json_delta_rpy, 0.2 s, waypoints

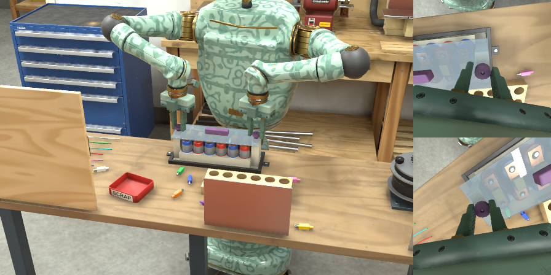R 399 -111 117, 0 0 -100, 11 99 0, 25. L 342 150 118, 0 1 -100, 12 99 1, 33. Base. Camera 1737 624 917, -79 -37 -49, -42 91 -1

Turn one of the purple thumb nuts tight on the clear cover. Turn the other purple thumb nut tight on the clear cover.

{"right": {"position": {"x": 0.1, "y": 0.4, "z": 0.2}, "rotation": {"roll": 0.1, "pitch": 0.1, "yaw": -4.3}, "grip": 0.00}, "left": {"position": {"x": -0.2, "y": 0.2, "z": -0.4}, "rotation": {"roll": -0.3, "pitch": 0.0, "yaw": 22.2}, "grip": 0.00}, "base": {"forward": 0.2, "left": -0.2, "turn_left": 0.0}}
